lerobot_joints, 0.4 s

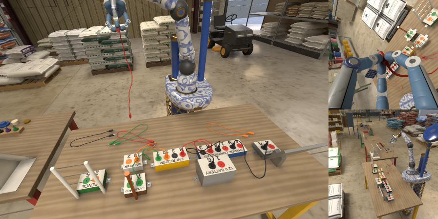R joints 34 10 -56 68 63 99 104, 331 -362 640, 79 3 -61, -61 -2 -79, 8, tips 0 -10 145, 13 4 146, -12 3 145. Torso joints 580. Base. Camera 1004 -273 714, -80 8 -60, 14 99 -6
{"j1.pos": 33.8, "j2.pos": 10.4, "j3.pos": -56.2, "j4.pos": 67.8, "j5.pos": 62.6, "j6.pos": 99.1, "j7.pos": 103.9, "grip.pos": 6, "thumb_x.pos": 0.0, "thumb_y.pos": -10.0, "thumb_z.pos": 144.9, "index_x.pos": 12.6, "index_y.pos": 4.5, "index_z.pos": 145.9, "middle_x.pos": -12.2, "middle_y.pos": 3.0, "middle_z.pos": 145.3, "t1.pos": 580.3, "forward.pos": 0.0, "left.pos": 0.0, "turn_left.pos": 0.0}

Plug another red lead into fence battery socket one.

{"j1.pos": 21.0, "j2.pos": -1.6, "j3.pos": -50.8, "j4.pos": 82.1, "j5.pos": 49.8, "j6.pos": 87.1, "j7.pos": 104.1, "grip.pos": 0, "thumb_x.pos": 0.0, "thumb_y.pos": -7.0, "thumb_z.pos": 143.1, "index_x.pos": 1.8, "index_y.pos": 0.8, "index_z.pos": 140.7, "middle_x.pos": -0.4, "middle_y.pos": -0.7, "middle_z.pos": 138.8, "t1.pos": 580.3, "forward.pos": 0.0, "left.pos": 0.0, "turn_left.pos": 0.0}
